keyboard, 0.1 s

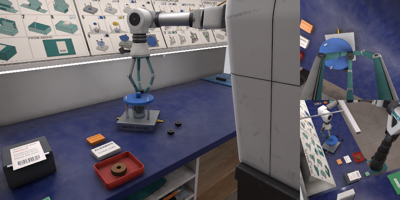R -43 268 853, 0 100 0, 72 0 69, 21, tips 0 -17 199, 15 8 199, -14 8 199. Base. Camera 408, -1 35 94, 100 2 0

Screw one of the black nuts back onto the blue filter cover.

> e13 x15
